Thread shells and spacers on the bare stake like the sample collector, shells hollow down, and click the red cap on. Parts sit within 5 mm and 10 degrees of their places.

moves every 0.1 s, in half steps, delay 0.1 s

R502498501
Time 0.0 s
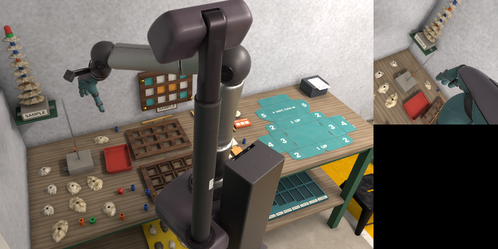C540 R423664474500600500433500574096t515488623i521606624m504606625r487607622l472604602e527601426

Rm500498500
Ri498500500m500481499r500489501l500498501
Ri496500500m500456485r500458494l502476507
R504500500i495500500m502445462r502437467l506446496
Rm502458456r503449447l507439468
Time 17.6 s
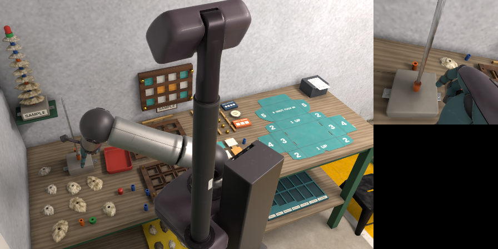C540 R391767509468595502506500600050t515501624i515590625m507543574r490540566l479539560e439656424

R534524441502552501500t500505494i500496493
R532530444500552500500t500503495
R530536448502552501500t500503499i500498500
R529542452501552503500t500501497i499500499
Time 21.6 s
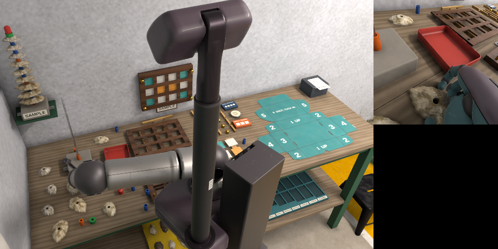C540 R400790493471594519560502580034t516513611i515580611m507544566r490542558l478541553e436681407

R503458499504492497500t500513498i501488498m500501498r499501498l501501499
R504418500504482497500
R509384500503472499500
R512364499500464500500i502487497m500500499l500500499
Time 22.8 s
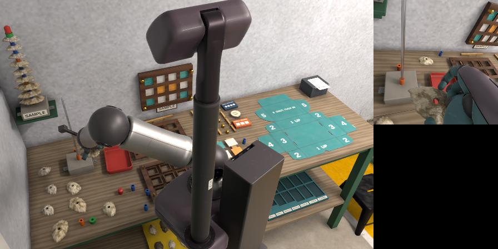C540 R402736494466594504513500599034t515514611i515580612m507545563r489543556l478542551e458630410

R494352526502458501500e614386586
R487354531500458500500e614400599
R479356538502456501500
R468360547500456500500
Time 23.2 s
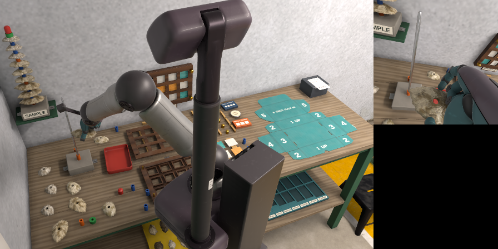C540 R400714498466594496490501600034t515514611i515580612m507545563r489543556l478542551e475614424

R459364556502456501500
R447374565501458503500
R435386573501458503500
R423414582499458502500
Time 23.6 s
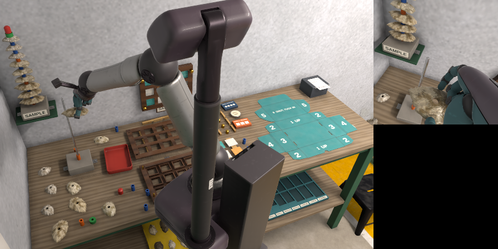C540 R392695507468594489468500595034t515514611i515580612m507545563r489543556l478542551e485609440

R417444586500458500500
R429484576499462502500
R446518560499470502500
R469536536501480503500
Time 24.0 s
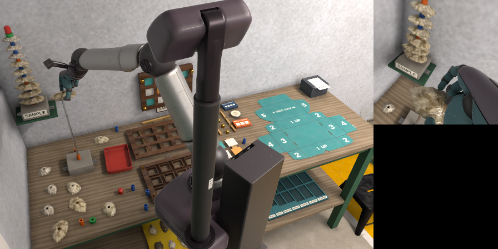C540 R380689518471594482449501586034t515514611i515580612m507545563r489543556l478542551e481614456

R484538519501488503500
R495528506
hold
hold
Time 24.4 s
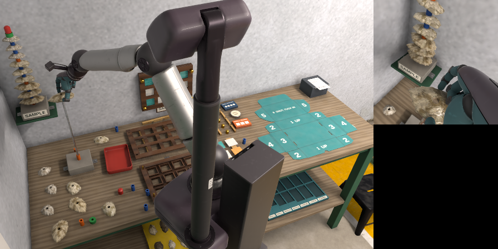C540 R378694521471594481445500583034t515514611i515580612m507545563r489543556l478542551e479617460

hold
hold
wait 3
R504502497
R504506497
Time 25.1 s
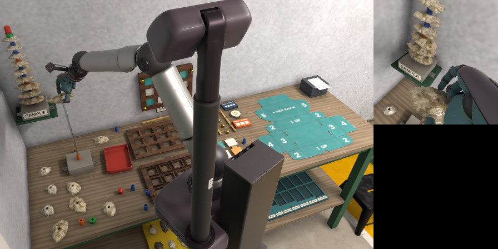C540 R378695521471594481445500583034t515514611i515580612m507545563r489543556l478542551e479617461

R504508497
R504510500
R504508500
R504508500
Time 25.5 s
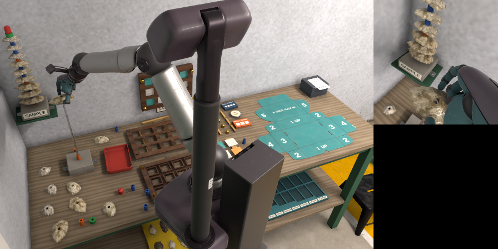C540 R378697520471594481445500583034t515514611i515580612m507545563r489543556l478542551e478618461

R503506499
hold
hold
hold
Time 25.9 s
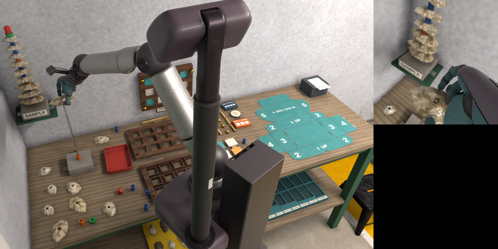C540 R378698520471594481445500583034t515514611i515580612m507545563r489543556l478542551e478618461

R504498500
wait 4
R504498500
hold
hold
R504542500
R504588500
R504630500
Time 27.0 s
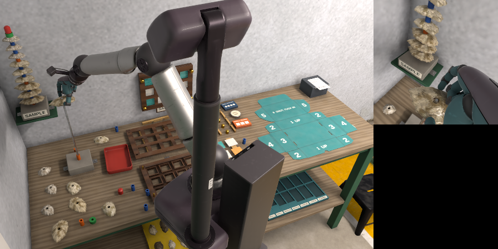C540 R378702520471594481445500583034t515514611i515580612m507545563r489543556l478542551e477619462

R503646499
R504650500
R505650498t502513497i502487496
R505652498500500500500
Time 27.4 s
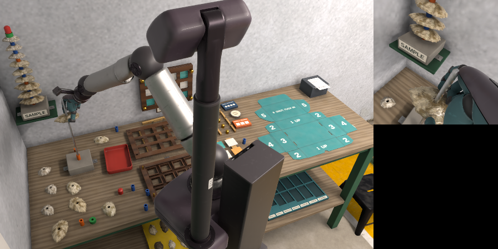C540 R378725520471594481445500583034t516514611i515580612m507545563r489543556l478542551e471627468

R504652497
R503652499
R504652500
R504650500
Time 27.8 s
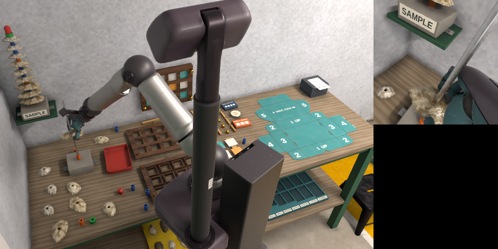C540 R378749520472594481445500583034t517514611i516579612m507545563r489543556l478542551e463639475

R504646500
R503626499
R503600499
R503568499
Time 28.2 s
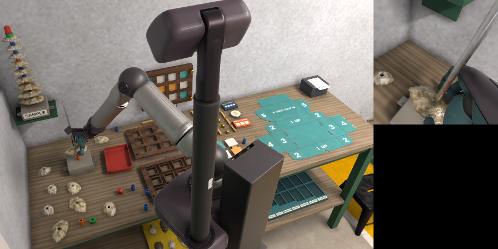C540 R378769520472594481445500583034t517514611i516579612m507545563r489543556l478542551e458652481

R503542499t499513497
hold
hold
hold
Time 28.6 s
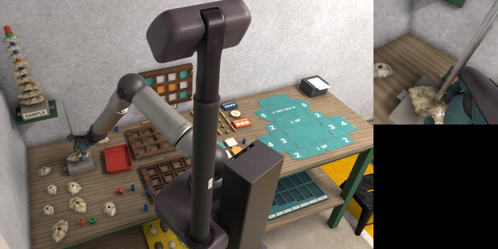C540 R378775520471594481445500583034t516514611i516580612m507545563r489543556l478542551e457657482

hold
hold
hold
R503500499
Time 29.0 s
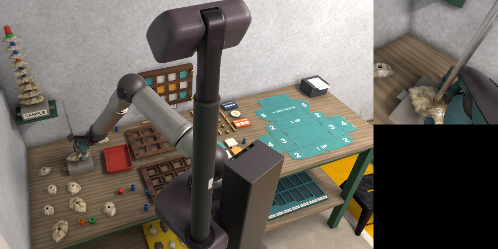C540 R378775520471594481445500583034t516514611i516580612m507545563r489543556l478542551e457657482

hold
hold
hold
Rt500513498
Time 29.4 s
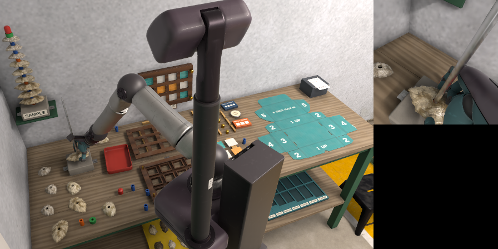C540 R378775520471594481445500583034t516514611i516580612m507545563r489543556l478542551e457657482

Rt501511500i501490500
Rt502505507i499500509m500499502
Rt499491513i499518513m500499506r500500502l500499501
Rt496477511i498526509r501498506l500500503
R501506498t496476505i501521502m500500506r501496506l501497505
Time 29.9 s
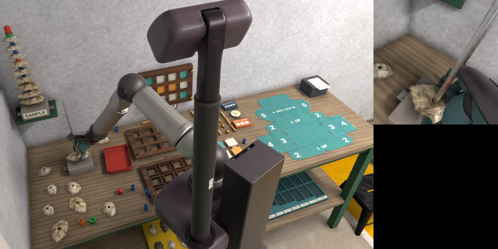C540 R378775520472594481445500583050t516505624i514597624m507544568r490542559l478541553e457657482

Rt501484500i501509499m500500506r500498507l501498506
Rt501493499
Rt501496499r500501503l500500503
hold
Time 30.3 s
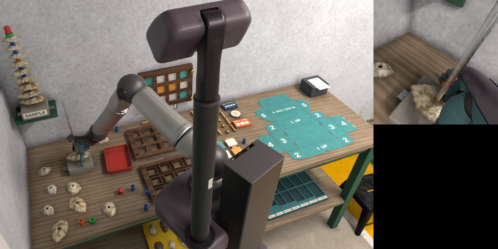C540 R378775520471594481445500583071t515488623i515606623m507544574r490540566l478539559e457657482

hold
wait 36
R516486508500498500500
R532472516500496500500
R555446520500490500500
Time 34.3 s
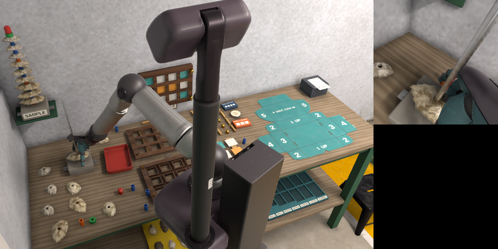C540 R379774521472594481444500583072t515487623i515606623m507544574r490540566l478539559e458656483

R572426516500482500500
R588414499500476500500
R598414477500472500500t500511502i500490502
R605424454500470500500t500517502i500482502
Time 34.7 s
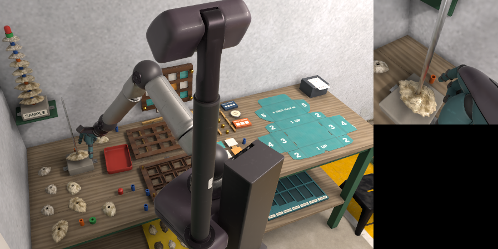C540 R391763522474594478436500577069t515490623i515603624m507544574r490540566l478539559e474645491

R610438436501468498500t500515501i500483501
R612454424501468498500t500510500i500488500
R612468415501468498500t500510499i500488500
R611482408500468500500t500512500i500488500
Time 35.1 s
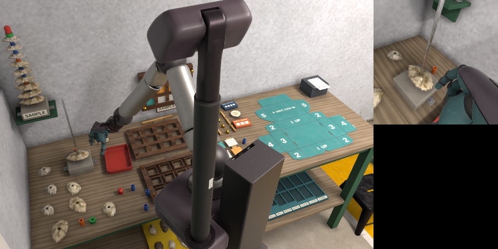C540 R408754511479595476425500566042t515507625i515584625m507544574r490540566l478539559e493636495

R608492404500468500500t500512500i500488500
R607502401500468500500t500511500
R604510400500468500500t500509500i500495500
R604518400498468499500t500499500i500498500
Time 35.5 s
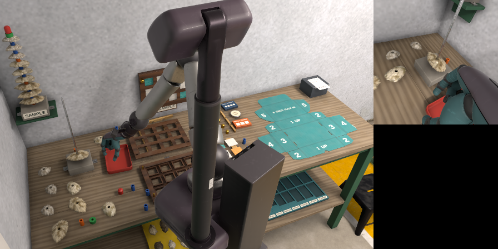C540 R424754497483595473415500552022t515521625i515572625m507544574r490540566l478539559e508634498

R600524398498468499500t500505499i501490499m500500499r500500499l501500499
R600530398500470500500t500501500i500498500m499500501r499500500l501500500
R597536399500470500500t501510498i501492498m500500499r500500499l500500499
R595542400500470500500t500502500i500503500m500500501r500500501l500500501
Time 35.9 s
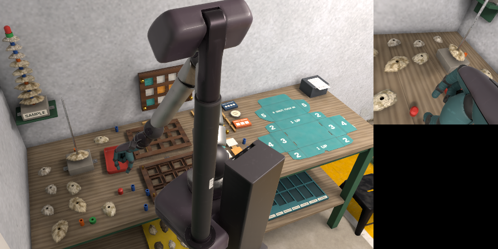C540 R440758481488595471407500538016t515524624i516566625m506544574r490540566l479539559e518636500

R592550401500470500500
R587556407500470500500i499504501
R579560412501472498500
R565558427501476498500
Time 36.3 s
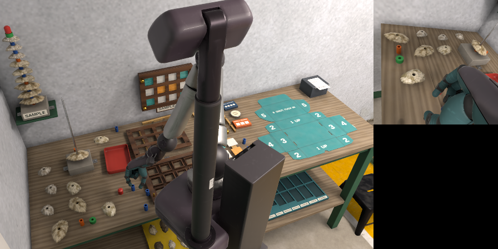C540 R453767467492595470403500523016t515525624i515569625m507544574r490540566l479539560e521643505

R550556444501480498500
R534548463
R522540478
R513526488
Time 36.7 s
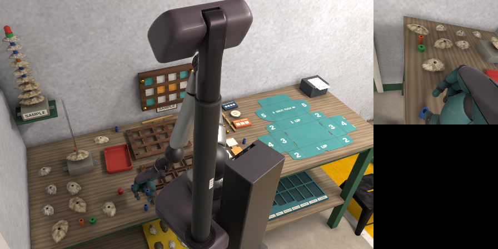C540 R460775460496595469401500514016t515525624i515569625m507544574r490540566l479539560e518651509

hold
hold
hold
hold
hold
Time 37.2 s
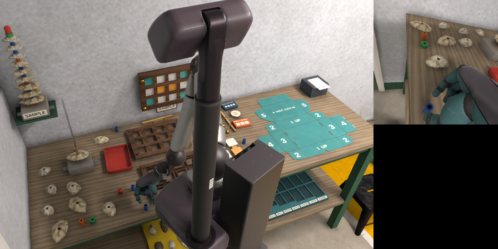C540 R460776459496595469401500514016t515525624i515569625m507544574r490540566l479539560e517653510

hold
R498498499
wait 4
R502520496
R502538496t500501500
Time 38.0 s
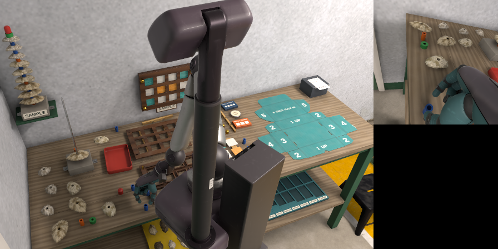C540 R460776459496595469401500514016t515525624i515569625m507544574r490540566l479539560e516653510

R502546496t500505499i501496499m500500499r500500499l500500499
R504540497t499500500i500501500m499500500l501500500
R503526499t500504499i500496499m500500499l500500499
Rt500508498i500492498m500500497r500500497l500500498
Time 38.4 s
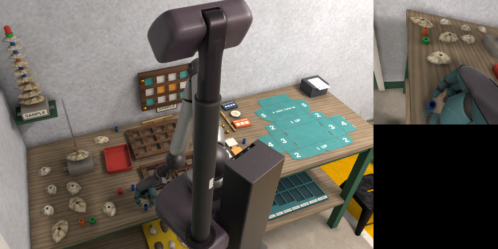C540 R460783459496595469401500514013t515527624i516568625m506544574r490540566l479539559e514660513

Rt501512497i501488497l500500497
Rt500500501i500500501m500500502r500500501l500500501
Rt500494502i500506502m500500503
Rt500499500i500501500m500500502r500500501l500500501
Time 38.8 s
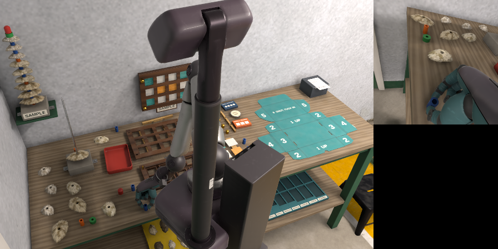C540 R460784459496595469401500514006t515532623i516562624m506544573r490540565l479539558e514661513

Rt501509498i501491498m500500497r500500497l501501498
Rt501513496i501487496
Rt499501501i499500501m500500501r500500502l500500501
Rr500500502
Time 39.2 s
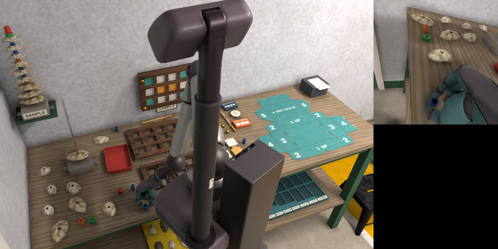C540 R460784459496595469401500514002t516535623i516560624m507544571r490540563l479540557e514660513

Rt500505499i501496499m499500500r500501500l500499500
Rt501511496i502490496m500500497r500500497l501500497
hold
Rt501511497i501489497m500500497r500500497
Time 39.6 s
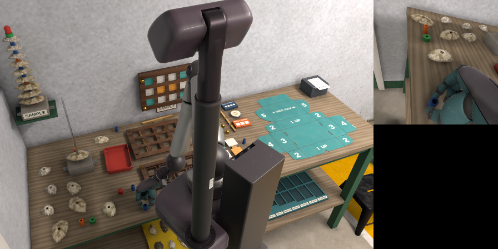C540 R460784459496595469401500514002t515535623i516560624m506544571r490540563l479539557e514660513

Rm500500497r500500497l500501498
Rm500500497l500500498
Rt501511497m500500497r500500497l500501498
hold
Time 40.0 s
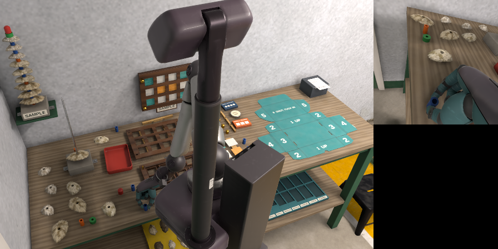C540 R460784459496595469401500514002t515535624i516560625m507544567r490540560l479540554e514660513

R501496498t501512496i502489496m500500497r500501497l500501498
R499478502500502500500
R494454508500506500500
R480422521500514500500m500501498r499501499l500501499
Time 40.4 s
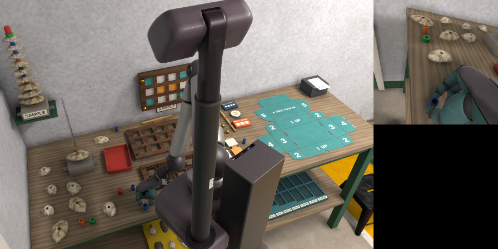C540 R460781459496595469401500515002t515535624i516560625m507544565r491541557l479541552e514658512

R466400537500522500500
R450386551499528502500
R438382561499532502500r500502499
R430384568500532500500
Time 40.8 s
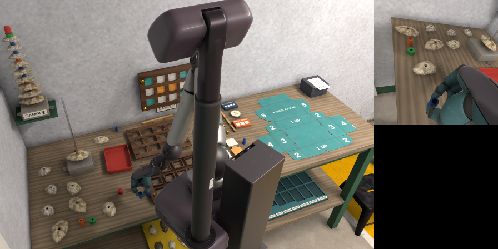C540 R453766466492595470404500528002t515535624i516560625m507545563r490542556l478542551e518640503

R425386570500534500500
R421388570500534500500
R419388569502534501500
R417390568501534503500
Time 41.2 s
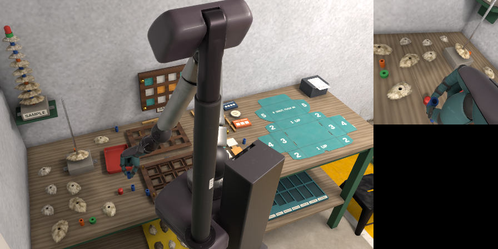C540 R441749478487595472410501544002t515535624i516560625m507545563r490543556l478542551e518624490

R415392567501534503500
R413392566499534502500
R411392567500534500500
R411392567500534500500
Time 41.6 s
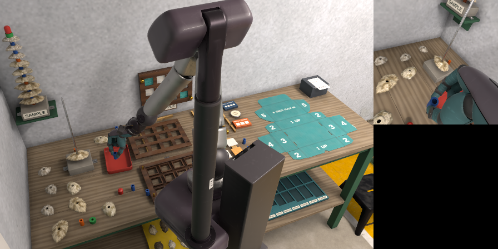C540 R428733489482595475420500560002t515535624i516560625m507545563r490543556l478542551e514614477

R410392565502534501500
R408392564502534501500
R406392563501534503500
R405390560501534503500
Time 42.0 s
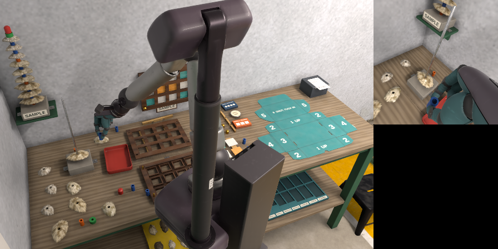C540 R413717499478595479432501573002t515535624i516560625m507545563r490543556l478542551e504609463

R405392560501534503500
R405392560502534501500
R403394559502534501500
R402398558502534501500t502512496e429520480
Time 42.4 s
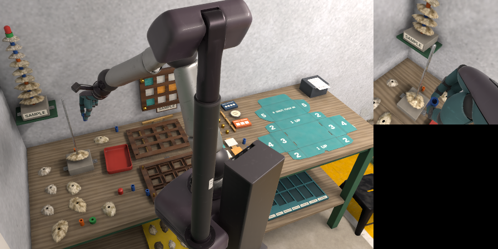C540 R398701509474595483446500584002t515536624i516560625m507545563r490543556l478542551e494608454

R405406556502532501500
R415422549500528500500
R429440540500522500500
R445466529500514500500
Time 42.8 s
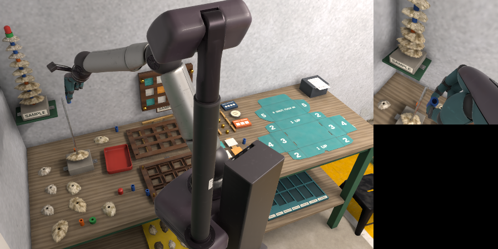C540 R384688517472595487460500591002t515535624i516560625m507545563r490543556l478542551e484612454

R463488520
R480500513
hold
hold
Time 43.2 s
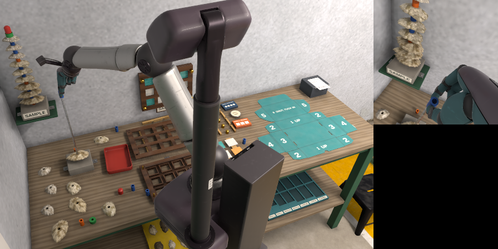C540 R379687519471595488462500593002t515535624i516560625m507545563r490543556l478542551e479615455

hold
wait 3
R506498501
hold
R506498501
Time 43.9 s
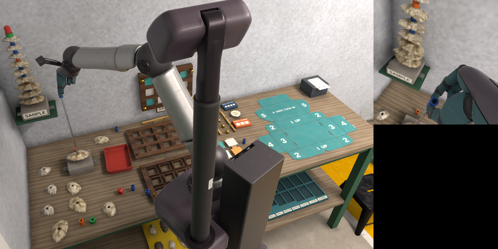C540 R379687520471595488462500593002t515535624i516560625m507545563r490543556l478542551e479615455

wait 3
R503502499
R502504501
R500508500
R502508501
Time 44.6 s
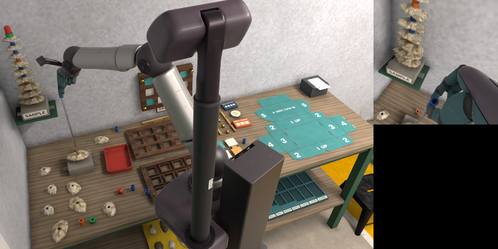C540 R379687520471595488462500593002t515535624i516560625m507545563r490543556l478542551e479615455

R503510499
R504508500
R504506500
hold
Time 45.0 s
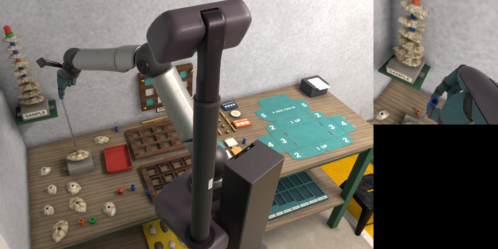C540 R379689520471595488462500593002t515536624i516560625m507545563r490543556l478542551e479616455

hold
hold
R503542499
R503586499
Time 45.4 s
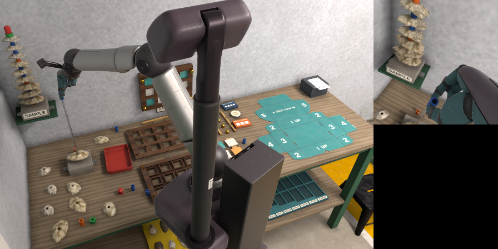C540 R379690520471595488462500593002t515536624i516560625m507545563r490543556l478542551e478616456

R503628499
R503644499
R504646500
R505646498
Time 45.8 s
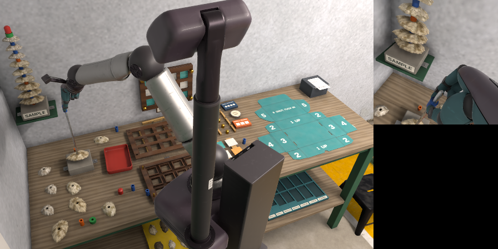C540 R378711520471595488462500593002t515536623i516560625m507545563r490543556l478542551e472621457

R504646500
R504648500
R503648499
R504648500
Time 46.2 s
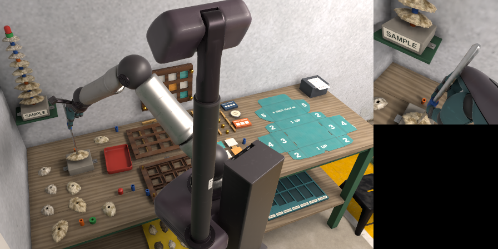C540 R378733520471595488462500593002t515536623i516560625m507545563r490543556l478542551e462630459

R504648497
R504644500
R504624500
R503600499
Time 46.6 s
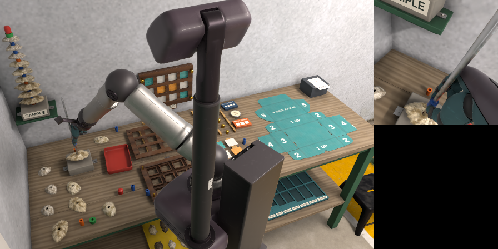C540 R379756520471595488462500593002t515536623i516560625m507545563r490543556l478542551e451643460

R503566499
R504542497
hold
hold
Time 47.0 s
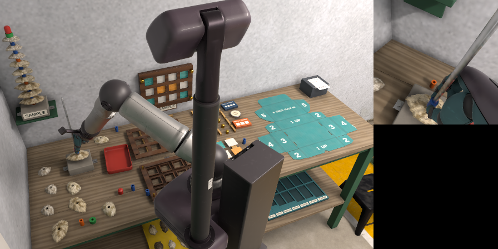C540 R379765520471595488462500593002t515536623i516561625m507545563r490543556l478542551e447649460

R503502499
hold
hold
Rt503510497i501491498
Rt501498501i499505502m500500501r500500501
